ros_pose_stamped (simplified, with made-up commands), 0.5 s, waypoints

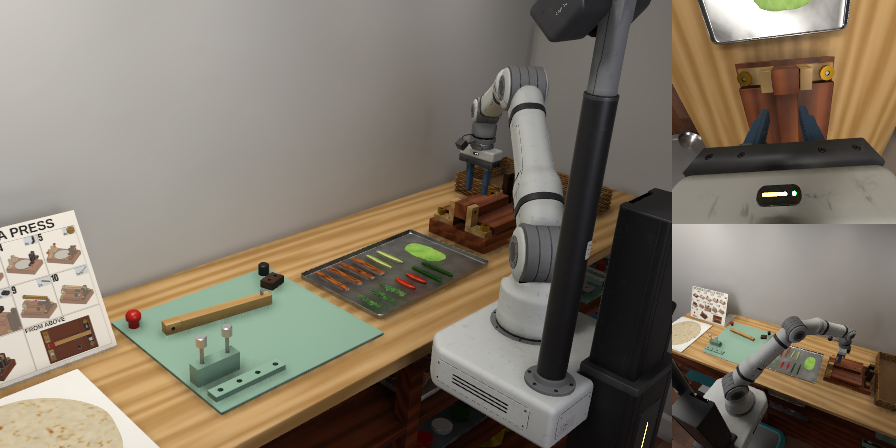R 542 -449 157, 1 0 -100, 100 1 1, 42. Base. Camera -612 1223 890, 66 -64 -40, -69 -73 4
pose: {position: {x: 0.5422, y: -0.4494, z: 0.1572}, orientation: {x: 0.702, y: 0.712, z: 0.001, w: 0.003}}
gripper: {position: 0.0419}
base: {forward: 0.0000, left: 0.0000, turn_left: 0.000}

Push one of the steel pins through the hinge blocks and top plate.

pose: {position: {x: 0.5227, y: -0.2536, z: 0.1547}, orientation: {x: 0.688, y: 0.726, z: 0.000, w: 0.002}}
base: {forward: -0.0001, left: 0.0000, turn_left: 0.000}
